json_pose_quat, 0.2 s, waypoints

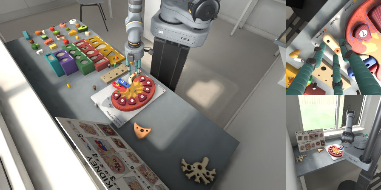R 277 -117 20, 0 0 -100, 36 93 0, 41. Base. Camera 850 178 653, -56 -22 -80, -43 90 4
{"arm": {"position": [0.277, -0.117, 0.020], "rotation": [0.002, -0.183, -0.983, 0.000], "gripper": 0.041}, "base": [0.000, 0.000, 0.000]}

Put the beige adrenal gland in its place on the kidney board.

{"arm": {"position": [0.277, -0.117, 0.029], "rotation": [0.001, -0.186, -0.983, -0.003]}}
